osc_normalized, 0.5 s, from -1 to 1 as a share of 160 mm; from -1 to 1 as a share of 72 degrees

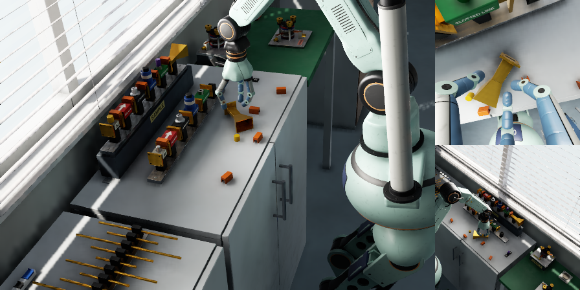R 422 -113 64, 0 1 -100, -74 -67 0, 39, tips 0 -52 146, 13 8 146, -13 8 146. Base. Camera -125 1326 1002, 33 -74 -58, -93 -35 -9

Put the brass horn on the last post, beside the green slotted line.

[0.003, 0.011, -0.125, 0.000, 0.000, 0.000, 0.60, 0.000, 0.043, 0.000, -0.030, -0.017, 0.001, 0.032, -0.021, 0.000, 0.000, 0.000, 0.000]
